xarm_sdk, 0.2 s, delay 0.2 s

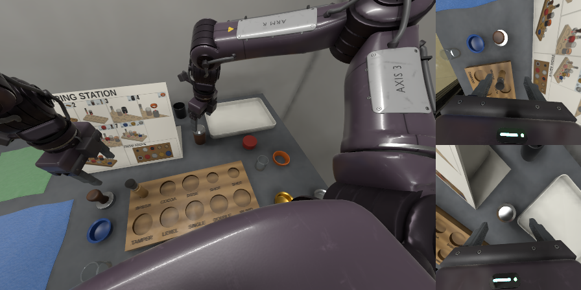R 530 -113 138, 13 11 -99, 63 -77 0, 91. L 400 201 191, 0 0 -100, 94 -35 0, 70. Base. Camera 124 -25 544, 54 -21 -81, -36 -93 0
right.set_servo_cartesian([530.1, -113.0, 137.8, 179.9, -9.6, 39.3])
right.set_gripper_position(707)
left.set_servo_cartesian([399.8, 201.5, 190.8, 179.8, -0.1, 69.7])
left.set_gripper_position(539)
base.move(0.0, 0.0, 0.0)

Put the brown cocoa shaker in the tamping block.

right.set_servo_cartesian([539.1, -99.1, 86.3, 180.1, -10.1, 39.5])
right.set_gripper_position(587)
left.set_servo_cartesian([399.7, 201.3, 191.1, 179.7, -0.1, 69.7])
base.move(-0.1, 0.1, 0.0)
